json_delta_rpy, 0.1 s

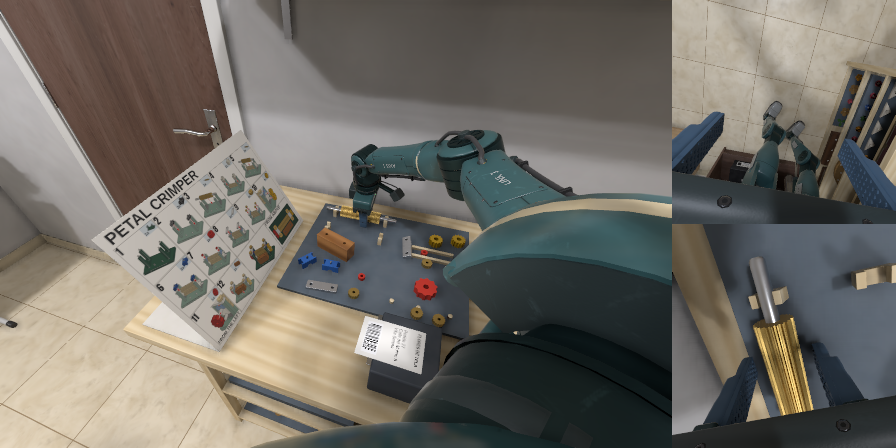R 535 -574 32, 12 -21 -97, -48 84 -24, 54. L 360 329 298, 0 0 -100, 49 -87 0, 110. Base. Head -42 41. Camera 92 -56 585, 56 -51 -66, -67 -74 0

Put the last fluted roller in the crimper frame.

{"right": {"grip": 0.12}}
